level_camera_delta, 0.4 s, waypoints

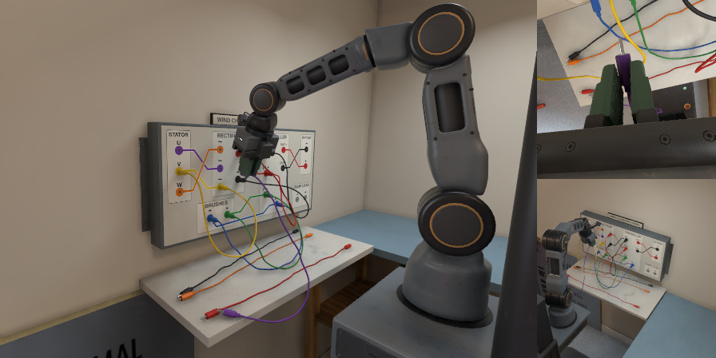R -50 87 753, -26 91 33, 76 -2 65, 12. Base. Camera 378, 0 15 99, 100 -3 0

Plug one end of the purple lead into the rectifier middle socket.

R455507533500488501488 B500500500
